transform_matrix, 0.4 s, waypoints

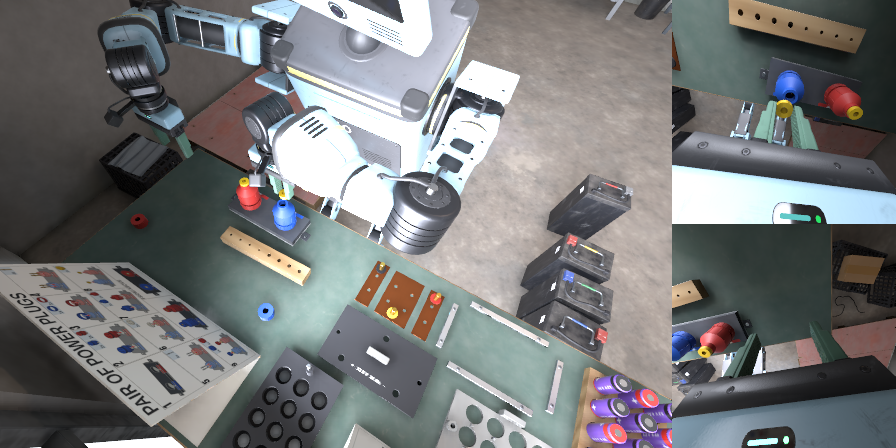R 377 -359 174, -1 0 -100, 0 -100 0, 70. L 344 -55 165, -1 1 -100, 0 -100 -1, 22. Base. Camera 686 270 754, -47 -25 -85, -51 86 3
right matrix: 1.000 0.002 -0.006 0.377 0.002 -1.000 -0.004 -0.359 -0.006 0.004 -1.000 0.174; gripper: 0.070
left matrix: 1.000 0.000 -0.013 0.344 0.000 -1.000 0.008 -0.055 -0.013 -0.008 -1.000 0.165; gripper: 0.022
base: 0.000 0.000 0.000

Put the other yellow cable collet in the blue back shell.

right matrix: 1.000 0.002 -0.006 0.377 0.002 -1.000 -0.003 -0.358 -0.006 0.003 -1.000 0.174
left matrix: 1.000 0.000 -0.010 0.346 0.000 -1.000 -0.001 -0.064 -0.010 0.001 -1.000 0.138; gripper: 0.000
